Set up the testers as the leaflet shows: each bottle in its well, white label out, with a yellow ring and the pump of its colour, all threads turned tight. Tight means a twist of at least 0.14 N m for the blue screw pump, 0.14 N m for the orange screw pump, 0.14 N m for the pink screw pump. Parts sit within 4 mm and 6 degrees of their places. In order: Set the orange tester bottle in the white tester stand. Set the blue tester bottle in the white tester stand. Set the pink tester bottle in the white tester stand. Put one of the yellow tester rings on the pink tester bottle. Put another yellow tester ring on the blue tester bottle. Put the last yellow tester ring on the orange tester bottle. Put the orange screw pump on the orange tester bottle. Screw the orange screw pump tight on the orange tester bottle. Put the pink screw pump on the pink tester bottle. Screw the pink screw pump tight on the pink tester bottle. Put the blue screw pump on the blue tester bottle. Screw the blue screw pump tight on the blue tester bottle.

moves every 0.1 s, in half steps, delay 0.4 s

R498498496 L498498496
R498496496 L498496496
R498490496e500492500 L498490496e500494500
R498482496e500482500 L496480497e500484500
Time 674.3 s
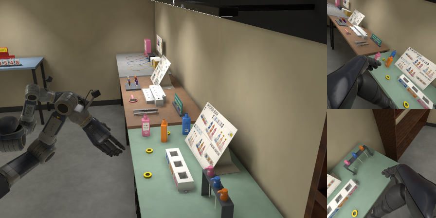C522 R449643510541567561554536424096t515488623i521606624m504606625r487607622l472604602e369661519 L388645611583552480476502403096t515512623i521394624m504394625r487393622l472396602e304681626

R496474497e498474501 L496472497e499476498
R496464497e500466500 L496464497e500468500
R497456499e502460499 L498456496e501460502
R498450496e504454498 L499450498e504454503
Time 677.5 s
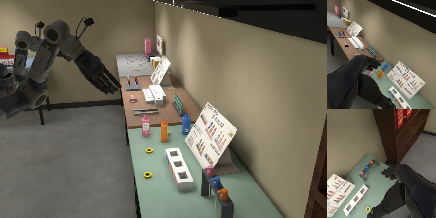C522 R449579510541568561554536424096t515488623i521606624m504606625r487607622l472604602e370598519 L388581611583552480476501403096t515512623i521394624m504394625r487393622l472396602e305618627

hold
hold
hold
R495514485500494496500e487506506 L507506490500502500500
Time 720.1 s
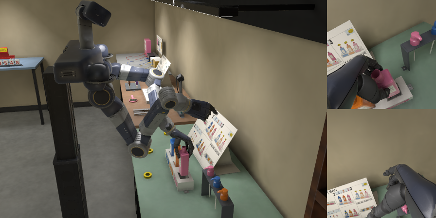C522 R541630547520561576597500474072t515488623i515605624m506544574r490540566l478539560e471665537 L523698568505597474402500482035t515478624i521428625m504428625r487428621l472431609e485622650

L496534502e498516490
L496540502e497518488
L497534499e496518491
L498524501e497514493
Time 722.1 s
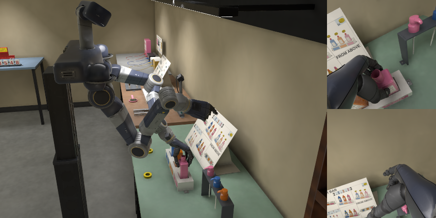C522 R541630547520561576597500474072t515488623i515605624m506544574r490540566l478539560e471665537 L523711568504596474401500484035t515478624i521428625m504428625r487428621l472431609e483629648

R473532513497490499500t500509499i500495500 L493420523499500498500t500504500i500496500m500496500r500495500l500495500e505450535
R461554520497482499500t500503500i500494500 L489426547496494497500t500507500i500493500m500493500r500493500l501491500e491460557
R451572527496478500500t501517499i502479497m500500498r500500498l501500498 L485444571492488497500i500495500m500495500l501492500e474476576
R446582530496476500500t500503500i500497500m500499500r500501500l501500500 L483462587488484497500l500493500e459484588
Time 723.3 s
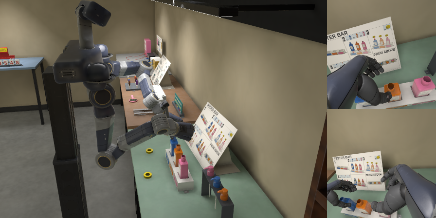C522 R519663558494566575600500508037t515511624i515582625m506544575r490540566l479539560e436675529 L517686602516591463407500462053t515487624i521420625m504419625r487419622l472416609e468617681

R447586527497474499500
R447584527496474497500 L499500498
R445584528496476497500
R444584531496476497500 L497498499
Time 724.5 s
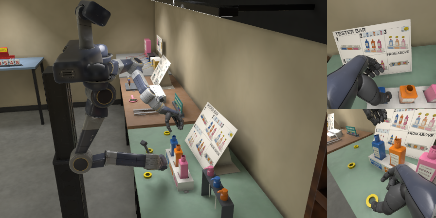C522 R482719578458573554579500561037t515511624i515582625m506544575r490540566l479539560e411670515 L515684615521589459411500454053t515487624i521420625m504419625r487419622l472416609e454615693

hold
hold
hold
L498500496
R498498501
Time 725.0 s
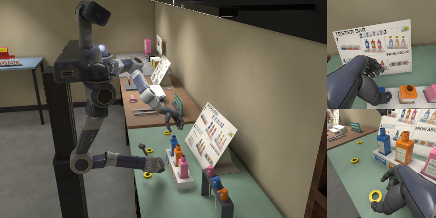C522 R480723579456573552577500564037t515511624i515582625m506544575r490540566l479539560e411670514 L515684615521589459411500454053t515487624i521420625m504419625r487419622l472416609e454615693

hold
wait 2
Li500498500m500501500
Lt500506501i499492501m500511495r500506499l501502500
Lt500515501i497483501m501529479r501526487l503518498
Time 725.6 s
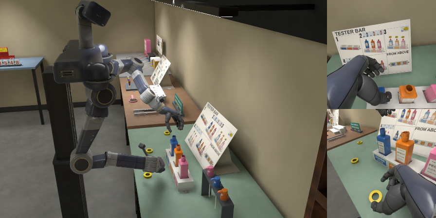C522 R480723579456573552577500564037t515511624i515582625m506544575r490540566l479539560e411670514 L515684615521589459411500454053t515487624i521420625m504419625r487419622l472416609e454615693

Lt500521499i495479498m502534460r502538468l506539483
Lt500518498i495484497m502523458r502531453l506541461
Lm501509475r502515463l504524456
Ll501506472
Lm500500495l500500490
Lr500500498
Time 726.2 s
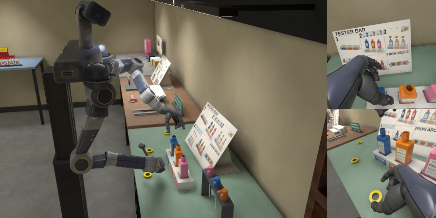C522 R480723579456573552577500564037t515511624i515582625m506544575r490540566l479539560e411670514 L515684615521589459411500454061t515502625i518403626m505448603r488446607l475438606e454615693

R496508502 Lr500500498l501500498
R491524509 Lr500500498
R486540518502498499500 Lr500500498
R483554521 Lr500500498l500500499
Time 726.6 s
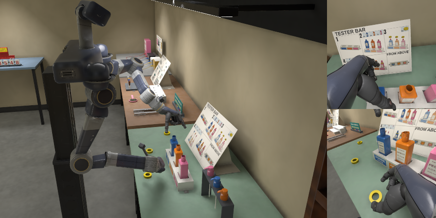C522 R480723579456573552577500564037t515511624i515582625m506544575r490540566l479539560e411670514 L515684615521589459411500454071t515512623i515394624m506457577r490461571l479462563e454615693

R485556516 Ll500500499
R491544509
R496526502 Lr500499499l500499499
hold
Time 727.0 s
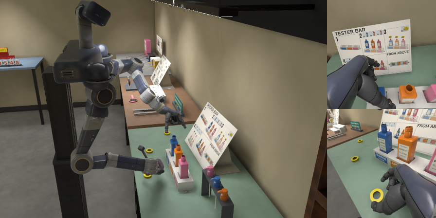C522 R479728581456573552576500564037t515511624i515582625m506544575r490540566l479539560e412670514 L515684615521589459411500454072t515512623i515394624m506456574r490461568l479462561e454615693

hold
R497502499t498499500
hold
Rt498506500i499495500 Lt500487501i500508502
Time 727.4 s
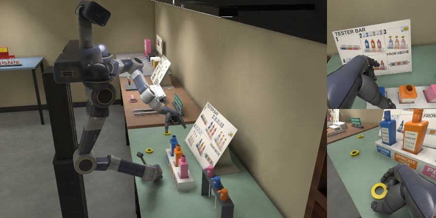C522 R477737584456573553576500565037t516511624i515582625m506544575r490540566l479539560e414671515 L515684615521589459411500454072t515512623i515394624m506456574r490460567l479462560e454615693

Rt498505500 L499498498t500484501i500512502
Lt500486500i500513501
Rt499504500i500495500 Lt500488500i500512500
R496502497i500495500 Lt500493500i500511500
Rt499504500i500495500 Lt500491500i500505500r500500499
Rt499504500 Lt501478498i501518499m500500497r500500497l500500498
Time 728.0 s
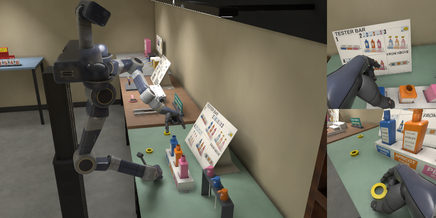C522 R477737584456573553576499565034t516513625i515580625m506544575r490540566l479539560e414671515 L515684615521589459411500454057t515501624i515402625m506456574r490460566l479461560e454615693

Rt499516497i501483497m500500498r500500499l500500499 Lt500496500i500504500m500501500r499500500l500500499
Rt501532491i504469490m500500497r500500497l500500497 Lt500505500i500499500m500500501r500500501l500500501
Rt502535488i505466487m500500497l501500497 Ll500500501
Rt501525493i503474492m500500497r500500497
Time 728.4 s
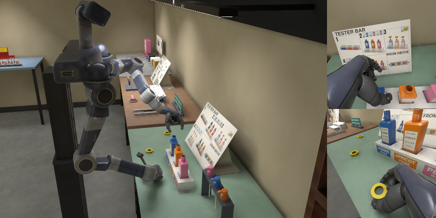C522 R477737584456573553576499565029t517516625i515576626m506544575r490540566l479539560e414671515 L515684615521589459411500454039t515489624i515415626m506456574r490460566l479461560e454615693

Rt500516497i495483496m500500497r500500497l501501497
Rt502514497m500500497 L496500511499498498500
Rt503513497i497485496m500500497r500500497l500500498 L494502529497496499500
Rt502509499i500489498m500500497r500500497l500500498 L488502554495494498500e446488530
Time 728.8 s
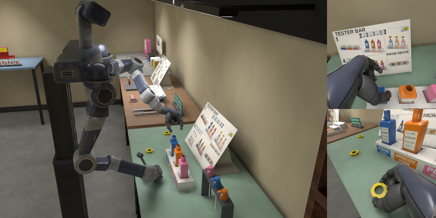C522 R477737584456573552576500565022t517521624i522572625m506544572r490540564l479539557e414671515 L515684615521589459411500454034t515487624i515419626m506456574r490460566l479461560e454615693

Rt501506499i499492498m500500497l500500498 L483502581494492496500e422480537
R496490497t500505499i499495499m500500497r500501498l500501498 L478502599494488496500e401478540
R499470498498502501500t500503499i499497499m500501498 L478504603494488496500e398476532
R512444497500510500500t499502500i500498500m500500501r499502500l500501500 L478504603493488494500e401478520
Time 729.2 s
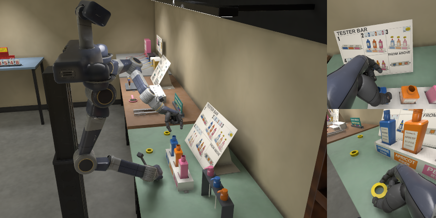C522 R477737584456573552576500565023t517521624i516573625m506544568r490540560l479540555e414671515 L515684618522588459412500453037t515489624i515418626m506456575r490460566l479461560e451615695

R529422495500520500500m500500502r499501502l500500502 L480504604493488494500
R540410497500528500500t500504500i501496500m500500503 L480504604494488496500
R547404498500532500500t500506499i501495499m500500501 L478504603496488495500
R551406496500536500500t500505499 L478508603495488494500e429494494
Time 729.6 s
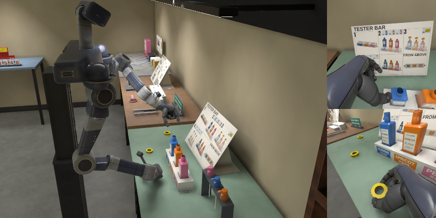C522 R477735584456573552577500564025t517519624i514573625m506544564r491541558l479541552e413671515 L511685638528586457416500446037t515489624i515418626m506456575r490460566l479461560e431610703

R553408495500536500500m500500501 L480516604493486494500e440504490
R557410493503536501500 L480526600493486494500
R564414490503538501500r500500501 L481538595493486494500
R569424487500540500500t500506500i501494500 L483550590495486494500
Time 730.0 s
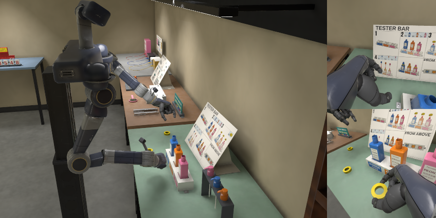C522 R486716584467573560588500548025t517519624i515573625m506544567r490542560l478541554e408669513 L507686661535582455421500438037t515489624i515418626m506456575r490460566l479461560e410607704

R579436481500540500500t500507499i501493499m500500499r500500499 L484558585495486494500
R587454473502540499500t500508499i501492499m500500498l500500499 L484566578495486494500
R591474464502540499500t500504499i500496499 L485574571495486494500
R571496453500540500500m501500500l501500500 L486580564495486494500
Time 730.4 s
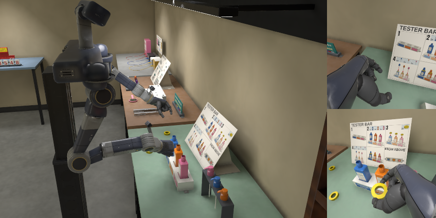C522 R500696583485573567598500522025t517519624i515573625m506544568r490542560l478541554e409669515 L503692684543578455428500431037t515489624i515418626m506456575r490460566l479461560e398611701

R533514443500542500500m500500501r500500501 L487582557495486494500
R499528450500536500500t500505500m500500502l501499501 L488570545497488495500
R483534468500522500500t500506500i501494500 L489552529498492496500
R484528485t500508499i501493499m500500499r500500499 L492530517499494498500
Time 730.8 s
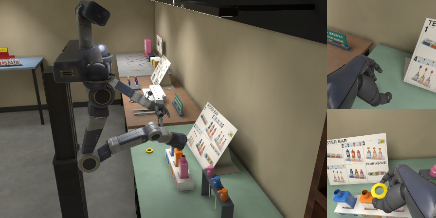C522 R519686578506573568600500491025t516519624i515573625m506544566r490542559l478541554e419673521 L501706702552574456436500424037t515489624i515418626m506456575r490460566l479461560e393627696

R493514494500502500500t500506499i501494499l500501499 L498512505e501520488
R498504496t500504499i500495499m500500499 Le499510494
Rr500500501
Rt500504500i500496500m500500501l500499501
